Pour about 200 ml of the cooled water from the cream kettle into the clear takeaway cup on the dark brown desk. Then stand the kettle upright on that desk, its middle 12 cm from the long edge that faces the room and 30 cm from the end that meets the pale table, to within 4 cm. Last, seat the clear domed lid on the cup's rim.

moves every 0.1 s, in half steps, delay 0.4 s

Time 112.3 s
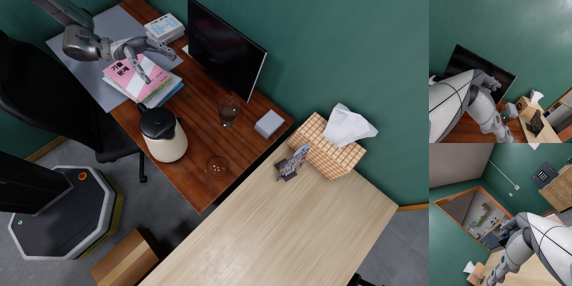C567 R393605149566505575575489435104t509490633i525612635m507613635r489613631e272656146 L464625368576538448442504418104t509510633i525388635m506387635r489387632e377535363

L589480498521498534500e508526524
L572482503518496526500e492552559
L554484504513496520500e493564566
L543486504510496517500e511554543
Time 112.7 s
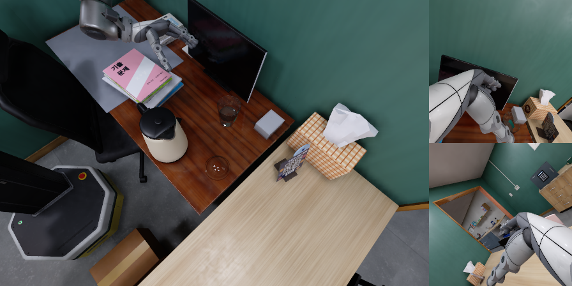C567 R393605149566505575575489435104t509490633i525612635m507613635r489613631e272656146 L481619373569556454443503418104t509510633i525388635m506387635r489387632e376531360

L542488502510498517500e529540518
L552494493512498518500e550536498
L562498484515498523500
L555512470515498523500
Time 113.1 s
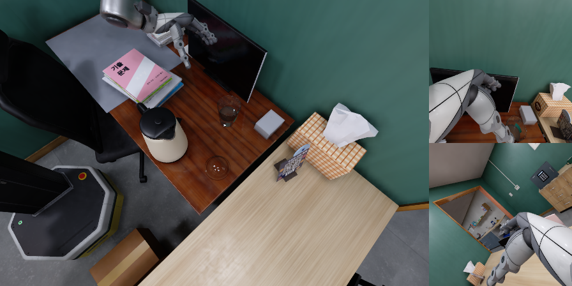C567 R393605149566505575575489435104t509490633i525612635m507613635r489613631e272656146 L495617374558572462444501417104t509510633i525388635m506387635r489387632e375540370

L535528454512498518500
L513546434508500512500
L496558419506500507500
L486566411503500503500
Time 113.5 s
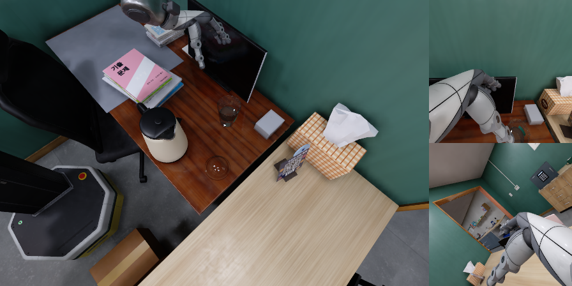C567 R393605148566505575575489435104t509490633i525612635m507613635r489613631e272656146 L506616372547583469445500417104t509510633i525388635m506387635r489387632e383548371

L484570410503500503500
L486570411502500505500
L487570409502500505500
L487570409502500505500
